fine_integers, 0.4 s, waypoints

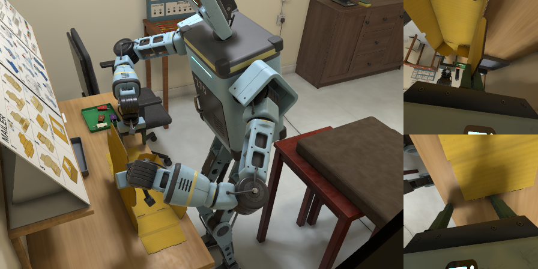R 360 -161 833, -2 -1 -100, 100 -1 -2, 86. L 481 214 1009, 3 -72 -69, 100 2 3, 2. Base. Camera 685 1111 1883, -37 -71 -61, -90 43 5
36032,-16128,83284,-22313,-22042,274,8636,48128,21399,100872,17283,17392,-7084,240,0,0,0

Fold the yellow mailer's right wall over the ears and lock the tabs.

35881,-15127,84615,-21649,-21836,-1139,8644,47864,21427,100175,17326,17587,-7318,0,-3,7,2
